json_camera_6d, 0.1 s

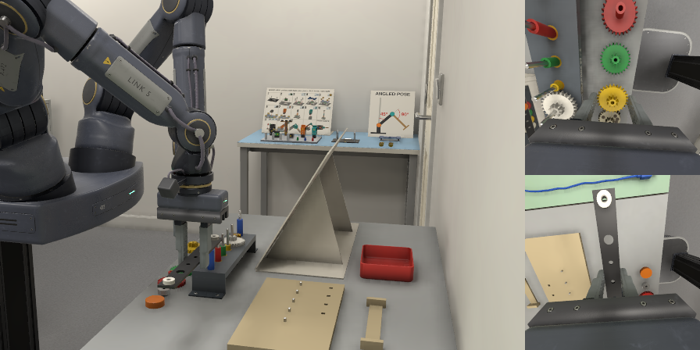R -117 144 1039, -1 98 21, -97 -6 23, 27. L -155 154 1365, -1 98 21, -97 -5 22, 56. Base. Camera 1257, 1 -98 -21
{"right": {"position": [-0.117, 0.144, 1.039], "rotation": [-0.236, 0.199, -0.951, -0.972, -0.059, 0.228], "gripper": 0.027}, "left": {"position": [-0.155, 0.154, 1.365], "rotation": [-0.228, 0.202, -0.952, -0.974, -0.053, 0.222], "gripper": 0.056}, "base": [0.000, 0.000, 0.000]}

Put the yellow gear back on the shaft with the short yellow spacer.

{"right": {"position": [-0.117, 0.144, 1.039], "rotation": [-0.236, 0.197, -0.952, -0.972, -0.058, 0.229], "gripper": 0.000}, "left": {"position": [-0.148, 0.120, 1.355], "rotation": [-0.228, 0.202, -0.953, -0.974, -0.054, 0.222], "gripper": 0.047}, "base": [0.000, 0.000, 0.001]}
